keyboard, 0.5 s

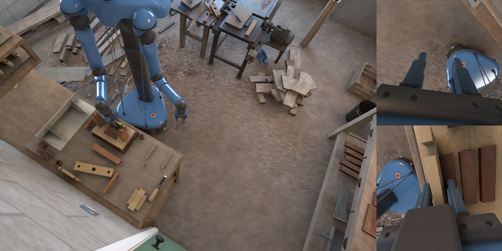R -459 1514 658, 22 97 -12, -49 0 -87, 30. L 21 1577 731, 0 100 -1, -100 0 -1, 45. Base. Camera 2443, 5 92 39, 100 -5 0

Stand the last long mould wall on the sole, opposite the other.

R> r54 w1
